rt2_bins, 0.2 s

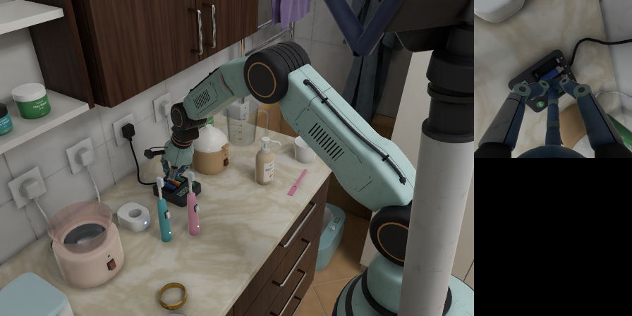R 657 -110 71, 34 0 -94, 47 -87 17, 0, tips 0 -7 146, 6 3 147, -5 3 147. Camera -39 613 814, 44 -69 -57, -84 -54 0

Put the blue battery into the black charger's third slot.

0 115 128 152 128 113 128 204 128 109 131 150 141 133 106 141 133
